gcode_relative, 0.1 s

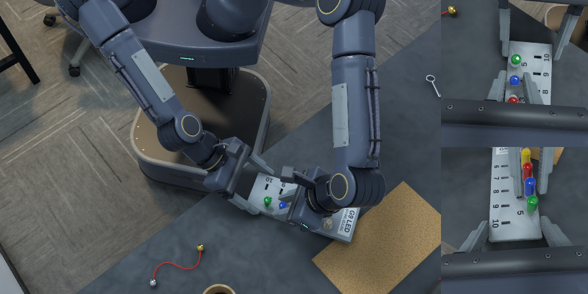R 501 321 20, 9 74 -66, 99 -12 0, 84. L 536 375 44, -7 -51 -86, -99 13 0, 27. Camera 915 392 974, -45 -16 -88, -25 97 -5

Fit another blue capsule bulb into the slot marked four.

T1 G91 G1 X0.0 Y0.0 Z0.0 A0.0 B0.0 C0.0 S73.7
T2 G91 G1 X-0.1 Y1.4 Z19.5
